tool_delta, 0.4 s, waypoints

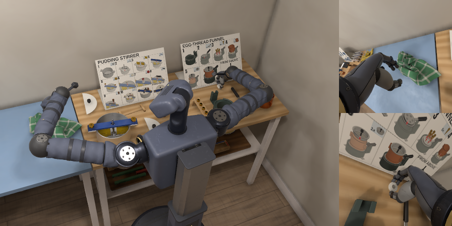R 408 1465 1664, 0 100 0, -14 0 99, 24, tips 15 26 124, 24 65 125, 6 64 125, -10 41 58, -22 41 52. L -506 1319 1236, 0 100 0, 84 0 -55, 35, tips 15 -22 124, 24 -72 125, 6 -72 125, -10 -40 66, -21 -40 59. Base. Camera 1520, 4 72 69, 100 -6 0

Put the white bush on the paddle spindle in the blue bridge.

R521497410500500500485t501509498i499493498m500497499r500502498l500500500 L500500500500500500501t500500500i500500500m500500500r500500500l500500500 B500500500
